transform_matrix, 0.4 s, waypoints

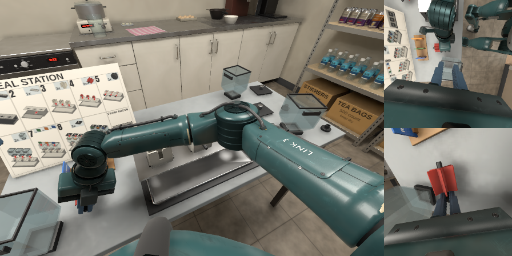R 339 231 39, -13 41 -90, 26 -87 -43, 9. L 323 264 301, 1 -17 -98, -100 -1 -1, 22. Base. Camera 111 -15 484, 73 -13 -67, -18 -98 0
right matrix: 0.958 0.259 -0.126 0.339 0.288 -0.866 0.408 0.231 -0.003 -0.427 -0.904 0.039; gripper: 0.009
left matrix: 0.008 -1.000 0.011 0.323 -0.985 -0.010 -0.175 0.264 0.175 -0.010 -0.985 0.301; gripper: 0.022
base: 0.000 0.000 0.000

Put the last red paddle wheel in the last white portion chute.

right matrix: 0.958 0.258 -0.121 0.360 0.285 -0.865 0.412 0.134 0.002 -0.430 -0.903 0.158; gripper: 0.000
left matrix: -0.109 -0.990 0.093 0.382 -0.980 0.091 -0.178 0.220 0.167 -0.111 -0.980 0.255; gripper: 0.030
